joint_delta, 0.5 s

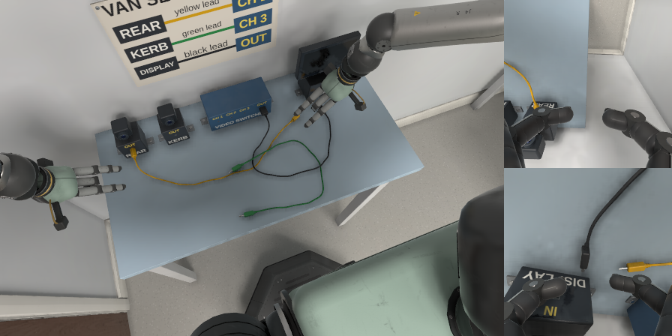R joints 101 40 -122 98 -51 -2 35, 595 -201 52, 23 14 -96, -38 92 4, 43, tips 0 -31 129, 23 101 131, 0 30 131, -23 101 130. L joints 120 78 -125 100 -71 1 18, 520 502 143, 25 -1 -97, 5 100 0, 29, tips 0 24 129, 23 -102 130, 0 -23 131, -23 -102 129. Torso joints 720. Base. Camera 138 181 824, 39 -12 -91, -35 -94 -3

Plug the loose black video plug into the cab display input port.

R486508499482503493515499t500500500i500502498m500500500r500502499 L499499500499501501500499t500500500i500499500m500500500r500500500 B500500500
